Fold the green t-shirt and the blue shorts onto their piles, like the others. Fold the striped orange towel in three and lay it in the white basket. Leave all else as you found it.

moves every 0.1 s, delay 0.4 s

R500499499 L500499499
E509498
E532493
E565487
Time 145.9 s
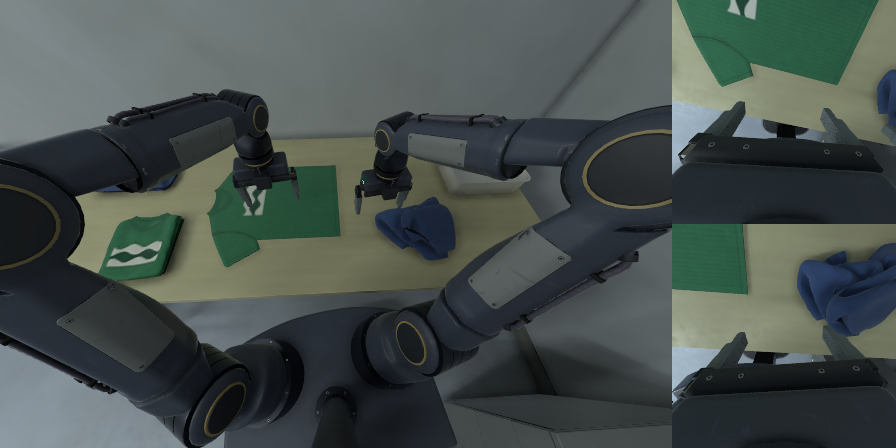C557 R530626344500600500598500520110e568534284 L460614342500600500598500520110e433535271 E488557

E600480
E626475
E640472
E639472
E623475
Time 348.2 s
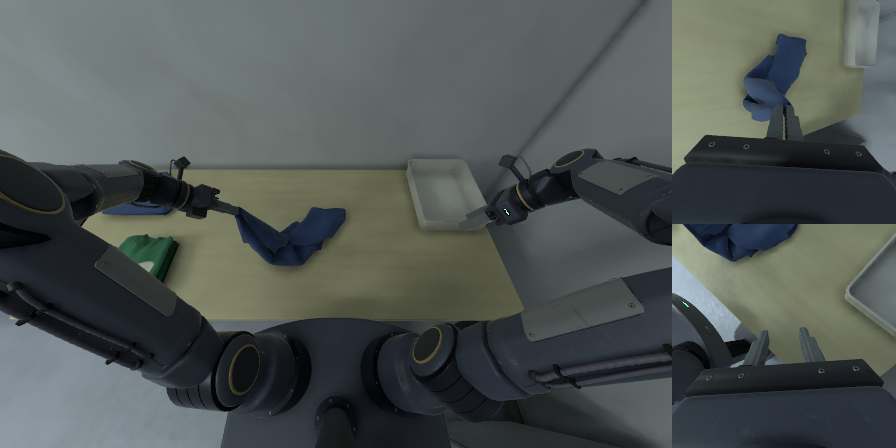C556 R587624336455588514567523571043e586537262 L424634349554580527584449483003e422538279 E500555

R487508510502493496500 L468535485498502502500
R486509511502493495500 L468534485498501502500
R484509512501493495500 L468533484498501502500
R484509512502492495500 L468532484497502503500e485524520
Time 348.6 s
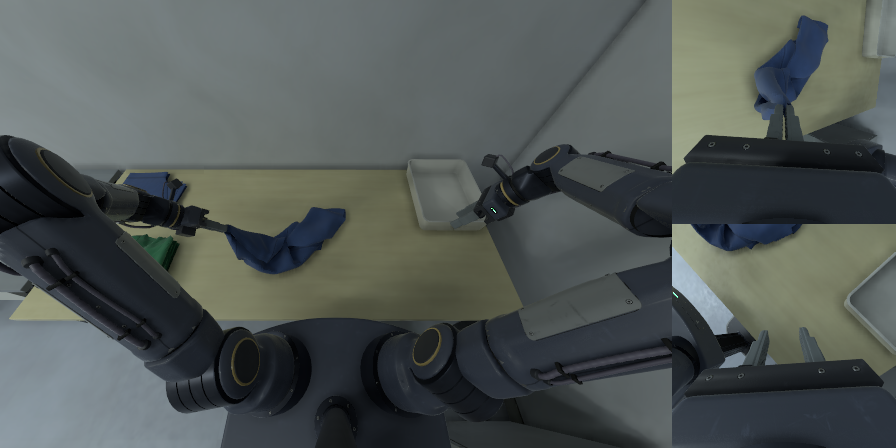C556 R582627340459590512561518577043e587538265 L411649343552582523585450483003e417544289 E500555

R483511513502490494500 L466532483497502503500
R482512515502488493500 L465531484498501503500
R481512516501486493500 L465529484499500503500
R480512518501485492500 L466528483499500503500
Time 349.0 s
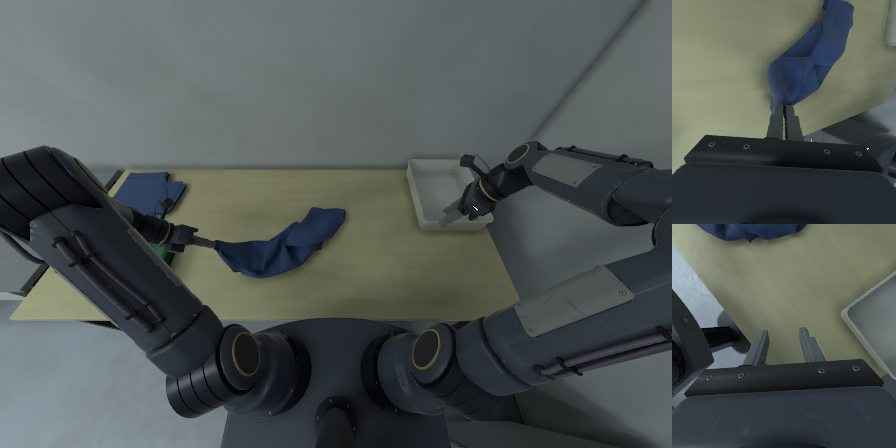C556 R576631345464593509553512584043e588540271 L398663337551584519586452482003e410554297 E500555

R479513520501485492500 L467527484499500503500
R479514521501485492500 L469524485499500503500
R478515522501485492500 L471522486499500503500
R477515523501485492500 L472519486499501503500
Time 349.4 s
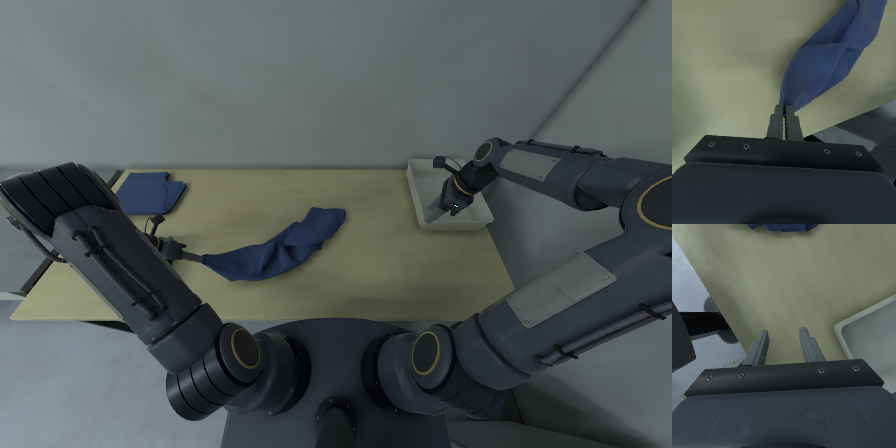C556 R568636352473596505536506593043e588543280 L383676330548586516588455483003e401565301 E500555

R476515524502485492500 L473517486499501503500e488520502
R479513521502487493500 L478512488500500503500e492516502
R484511517501490495500 L484508491500500503500e494511500
R491506509501494497500 L491503494
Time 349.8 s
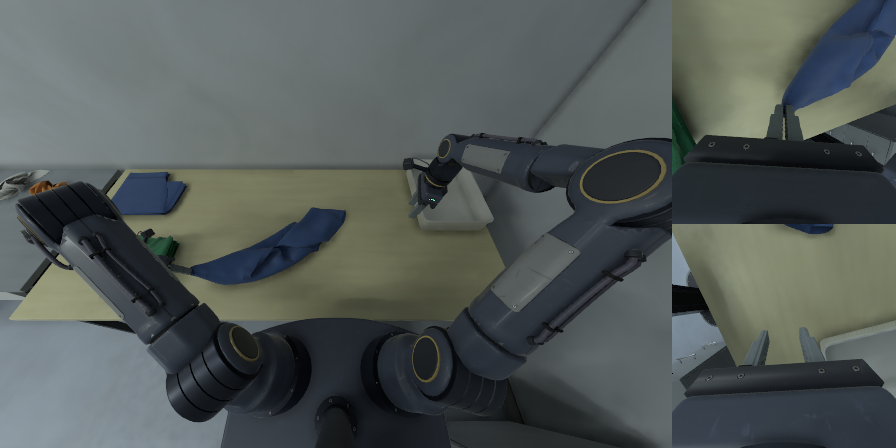C556 R558643362483599500515502599043e584548294 L371686324545588514589458483003e394575302 E500555

hold
R501499499
hold
hold
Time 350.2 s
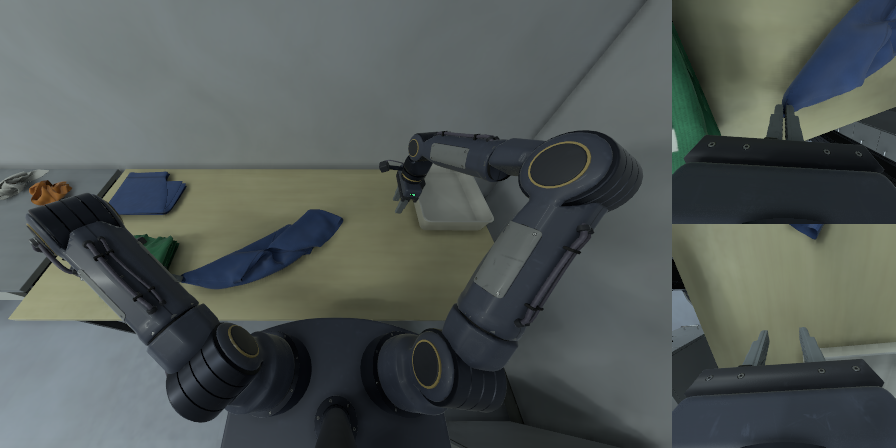C556 R551647369491600500500500600043e579552303 L364690321542590514590460482003e391580302 E500555

hold
R501500499
R503500499 L502499500
hold
hold
